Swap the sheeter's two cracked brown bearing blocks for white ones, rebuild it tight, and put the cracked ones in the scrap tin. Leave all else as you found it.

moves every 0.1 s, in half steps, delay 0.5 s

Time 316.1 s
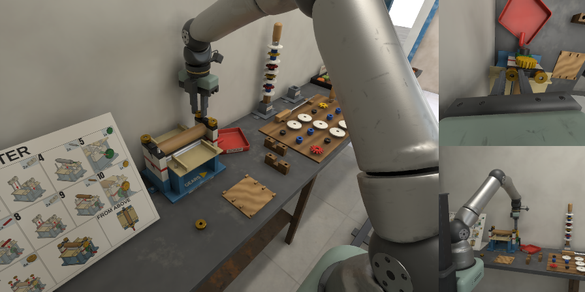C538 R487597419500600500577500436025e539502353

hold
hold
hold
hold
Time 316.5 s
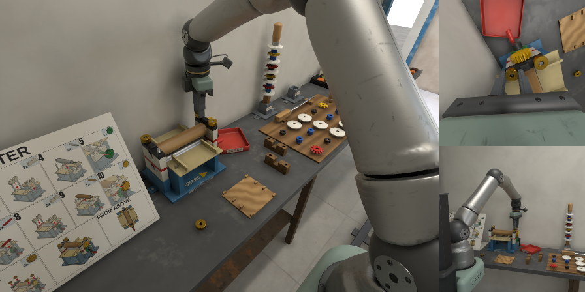C538 R487597419500600500538500408025e536502351

R500500500500456500500
R500500500500412500500
R500500500500396500500e527508518
R500500500500394500500
R502500500500394500500
R500500500500392500500
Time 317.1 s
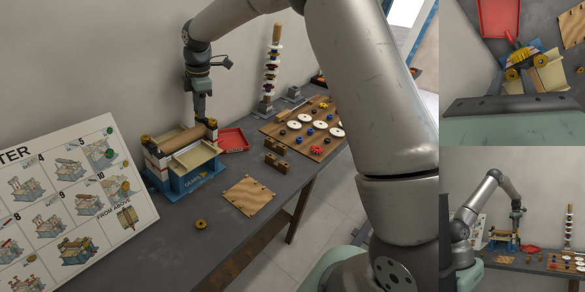C538 R487597419500600500539500408036e536502351

R500500500500392500500e527512520
R500500500500392500500
R500500500500392500500
R498500500500394500500
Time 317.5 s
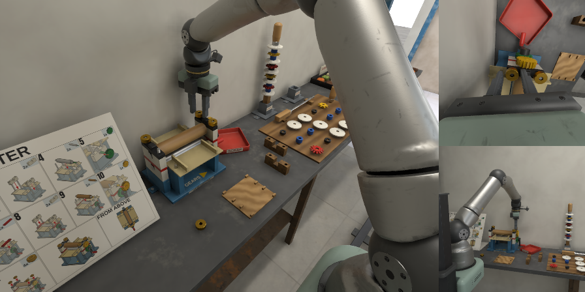C538 R487596419500600500589500455036e541503354

R500500500500394500500e525516519
R500502500500392500500
R500500500500392500500
R500500500500392500500
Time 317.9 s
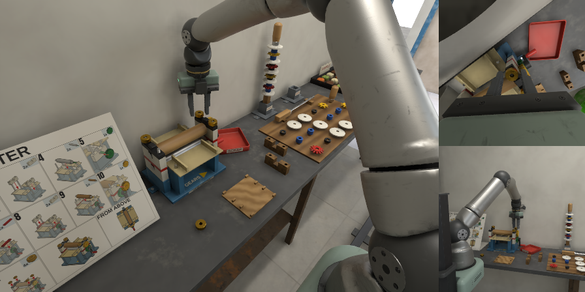C538 R488596419500600500589500545036e547506359

R500500500500394500500e523522517
R500500500500394500500
R500500500500394500500
R500500500500394500500
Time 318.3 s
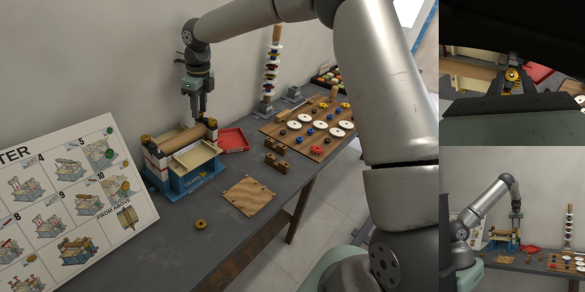C538 R487596419500600500537500593036e551508362

R502500500500404500500e519522517
R500500500500420500500
R500500500500454500500
R498500500500486500500
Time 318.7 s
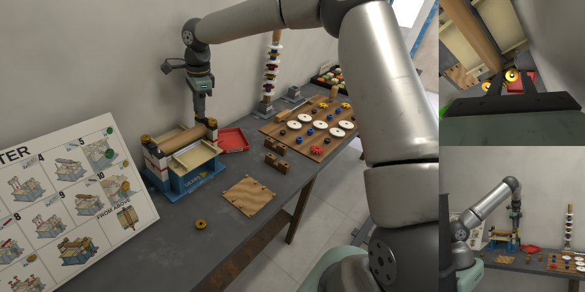C538 R487596419500600500456500590036e556513365

R500500500500498500500
R500500500500500500464
hold
hold
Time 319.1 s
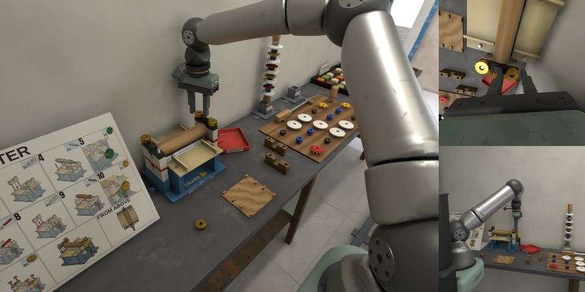C538 R488596419500600500406500534036e560517369

R500500500
R500500500500506500500
R500500500500540500500
R500500500500576500500
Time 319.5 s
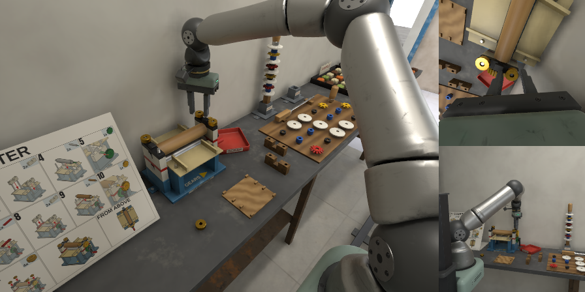C538 R487596419500600500405500531034e560517369

R500500500500596500500e487482487
R500500500500604500500
R500500500500606500500
R500500500500608500500
